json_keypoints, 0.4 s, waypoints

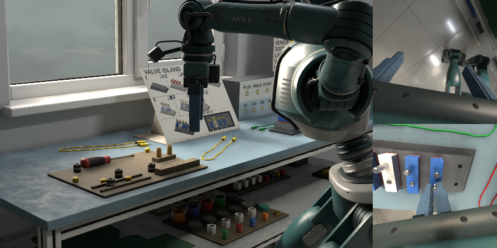R -47 -793 93, 0 0 -100, -37 -93 0, 8. L 348 370 259, 0 0 -100, 0 -100 0, 110. Base. Camera 287 1441 475, 7 -98 -21, -100 -8 1
{"right": {"points": [-47.5, -792.6, 212.9, -42.4, -780.2, 92.8, -52.5, -806.0, 92.9]}, "left": {"points": [347.6, 370.0, 379.1, 347.7, 305.0, 259.1, 347.5, 435.0, 259.2]}, "base": [0.0, 0.0, 0.000]}

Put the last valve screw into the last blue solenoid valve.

{"right": {"points": [-47.5, -792.6, 203.1, -43.6, -783.8, 83.1, -50.9, -802.6, 83.2]}, "left": {"points": [347.5, 369.9, 378.8, 347.7, 304.9, 258.8, 347.5, 434.9, 258.8]}}
